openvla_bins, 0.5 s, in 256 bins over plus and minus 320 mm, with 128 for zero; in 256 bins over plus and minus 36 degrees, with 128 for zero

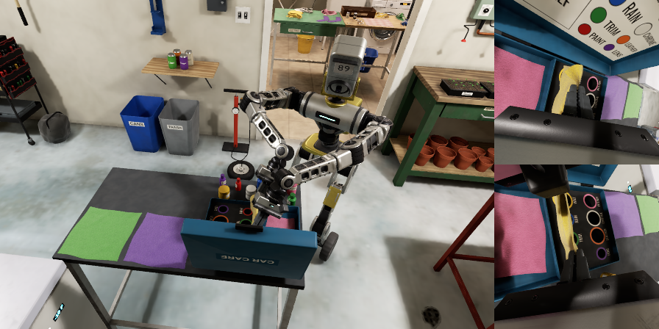R 45 129 1221, -49 85 19, -86 -44 -26, 2. L 31 229 1104, -49 85 19, -86 -44 -26, 3. Base. Camera 1040, 4 -76 -65

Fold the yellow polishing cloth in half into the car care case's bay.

138 139 134 132 134 126 10 137 139 134 133 134 125 0 128 128 128
